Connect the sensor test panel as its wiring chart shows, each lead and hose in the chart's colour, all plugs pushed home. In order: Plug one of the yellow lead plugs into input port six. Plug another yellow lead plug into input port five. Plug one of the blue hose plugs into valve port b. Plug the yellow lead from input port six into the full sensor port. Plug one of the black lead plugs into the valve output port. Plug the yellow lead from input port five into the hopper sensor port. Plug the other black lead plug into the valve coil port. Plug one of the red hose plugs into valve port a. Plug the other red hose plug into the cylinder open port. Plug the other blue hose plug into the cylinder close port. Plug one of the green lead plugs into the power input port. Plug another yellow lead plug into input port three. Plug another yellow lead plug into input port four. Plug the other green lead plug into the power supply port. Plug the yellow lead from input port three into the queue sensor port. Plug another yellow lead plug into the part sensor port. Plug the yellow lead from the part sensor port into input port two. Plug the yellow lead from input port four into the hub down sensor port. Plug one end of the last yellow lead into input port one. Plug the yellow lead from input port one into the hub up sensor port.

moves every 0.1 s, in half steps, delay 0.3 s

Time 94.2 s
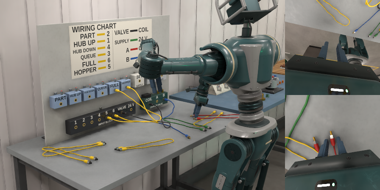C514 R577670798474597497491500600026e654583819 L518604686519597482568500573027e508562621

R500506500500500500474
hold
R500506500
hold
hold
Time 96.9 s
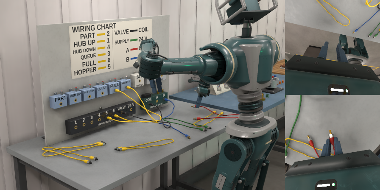C514 R584658814474596503510500599012e666576819 L518604686519596482568500573027e508562621

R569480615500552500500e546490489
R570468601502552500500e544484489
R546436550502534500500
R513408490
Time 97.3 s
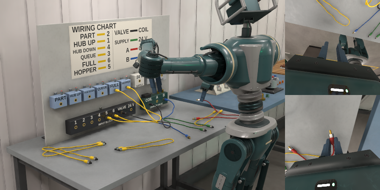C514 R596655839477597511546501589012e675573817 L518604686519596482568500573027e508561621

R483398444500494498500
R465404419500484498500
R457406408498476498500
R455412408498476500500
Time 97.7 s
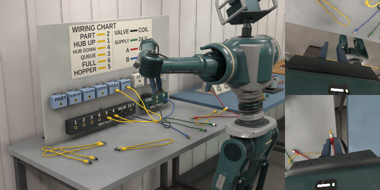C514 R601638841478596515558500581012e683569815 L518604686519596482568500573027e508561621

R438428410500480500500
R422456414500488500500e423476521
R403502432500500500500
R393542453500510502500
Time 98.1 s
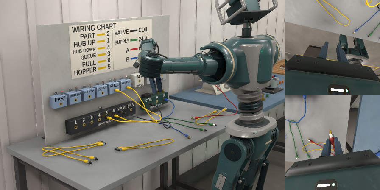C514 R591621823476596512545500589012e678564816 L518604686519597482568500573027e508561621

R391568467500516502500
R392576473500518502500
R392576475500520502500
R394574475502520502500
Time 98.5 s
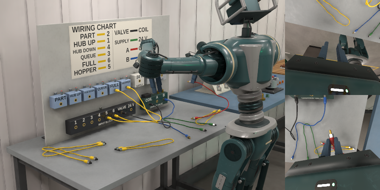C514 R569626812477597513550500587012e654565820 L518604686519596482568500573027e508561621

R397572482502518502500
R406568493502516502500
R418560508502512502500
R433552522502508502500
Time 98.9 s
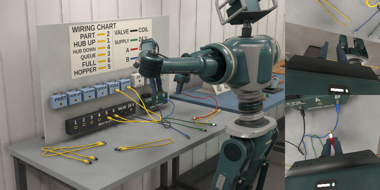C514 R547641808479596517561500579012e629572816 L517604686519597482568500573027e508561621

R448542532500506502500
R464532532500504502500
R481518520
R493506509
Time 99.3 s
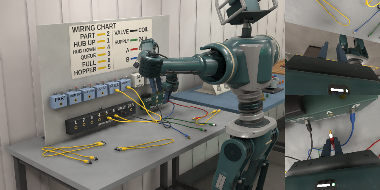C514 R533652811480596518567500574012e615580808 L517604686519597482568500573027e508561621

hold
hold
hold
hold
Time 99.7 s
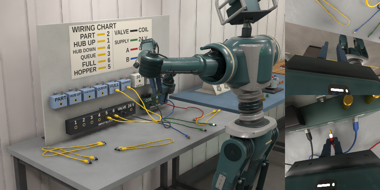C514 R530655814480596518567500574012e612581807 L518604686519597482568500573027e508561621

R502500500
hold
hold
hold
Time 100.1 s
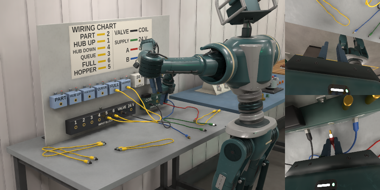C514 R530655814479596518567500574012e613581807 L518604686519596482568500573027e508561621

R497500512500504500500
R495498524500506500500
R493498521
R493500511
R491500507
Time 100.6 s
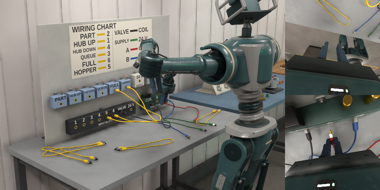C514 R530655816480596519568500573012e612581807 L518604686519596482568500573027e508561621

R491500507
hold
hold
hold
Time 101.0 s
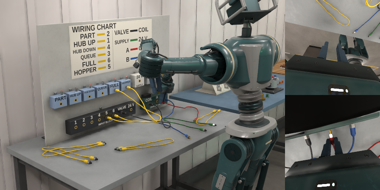C514 R528654818480596519569500572012e611582805 L518604686519596482568500573027e508561621

R497502506
R495502507
R495502507
hold
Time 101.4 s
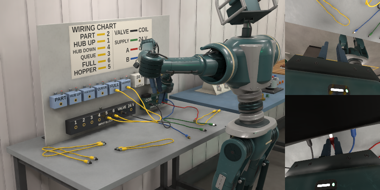C514 R528654818480596519569500572012e610582805 L518604686519597482568500573027e508561621

hold
hold
hold
R495502507
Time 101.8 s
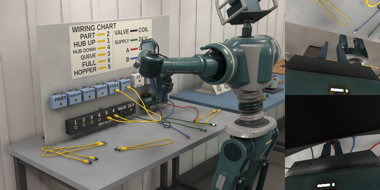C514 R527654819480596519569500572012e610582805 L518604686519597482568500573027e508561621

hold
R495502507
R495502507
hold
hold
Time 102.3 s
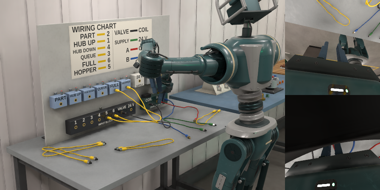C514 R527654819480596518569500572012e609582805 L518604686519597482568500573027e508561621

R493502507
R493502509
R491502511
R488502515
hold
R488502513
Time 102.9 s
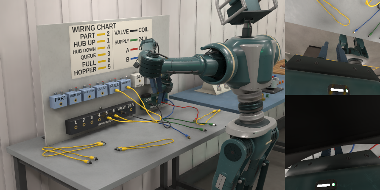C514 R527654819481596518569500572012e609582804 L518604686519597482568500573027e508561621

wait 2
R491502511
hold
R488502513
R486502514
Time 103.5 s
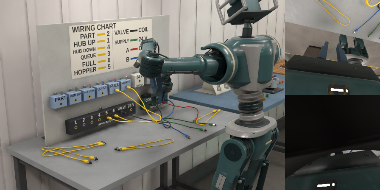C514 R527654819481597518569500572012e608582804 L518604686519597482568500573027e508561621

R486502516
hold
L496502503500500500500
hold
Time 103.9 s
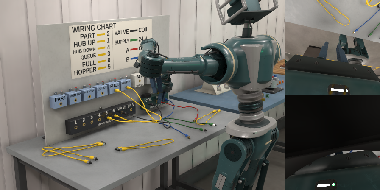C514 R527654819482597518569500572012e608582803 L518604685519597482568500573027e508561621

hold
R488502513
R491502511
R497502506
R504502500
R504502498
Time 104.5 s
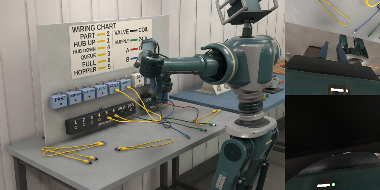C514 R527654819481597518569500572012e608582804 L518604686519597483568500573027e508561621

hold
hold
hold
hold
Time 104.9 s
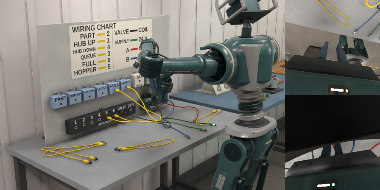C514 R527654819480596519569500572012e610582805 L517604686519597482568500573027e508561621

hold
R498500504
R491500507502502500500
R489502509505502505500
R487504510507500509500
R489500511500500502500
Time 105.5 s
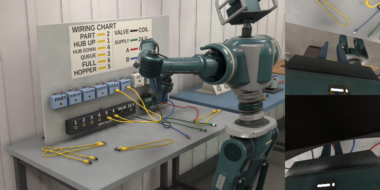C514 R527654819480596519569500572012e609582804 L518604686519597483568500573027e508561621

R491498509493500493500
R491498509497500496500
R489502507503500504500
hold
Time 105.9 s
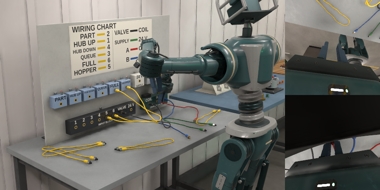C514 R527654819482597518570500572012e608582804 L518604686519597483568500573027e508561621

hold
hold
R491500507
hold
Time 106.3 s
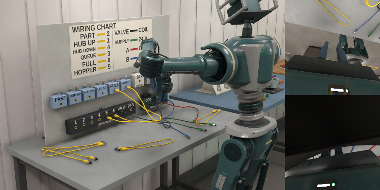C514 R527654819481596519570500572012e608582804 L518604686519597483568500573027e508561621

R489502509505498507500
R487504510507498509500
R487500510502500502500
R489498511495500495500
hold
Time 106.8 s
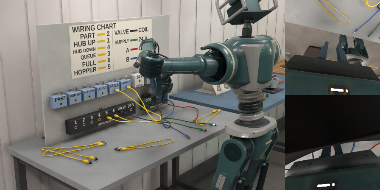C514 R527655819479595521569500572012e609582805 L518604686519597483568500573027e508561621

R491500507502500504500
hold
hold
hold
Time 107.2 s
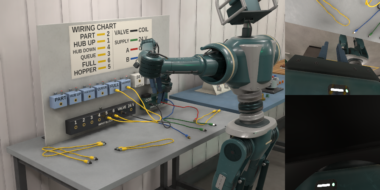C514 R526654820481597518569500572012e608582804 L518604686519597483568500573027e508561621

hold
R491500505
R491500507
R489502509505500507500
R487502510507500509500
R489500511502500502500
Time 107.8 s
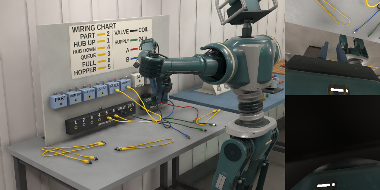C514 R526654820481596519569500572012e608582803 L518604686519597483568500573027e508561621

R489496511495500495500
R489498509
R487500509502500504500
hold
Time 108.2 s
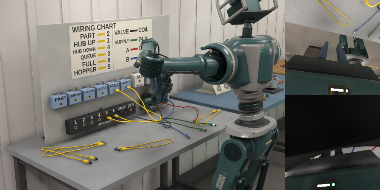C514 R526655820480596519569500572012e608582803 L518604686519597483568500573027e508561621

hold
hold
R489498509
hold
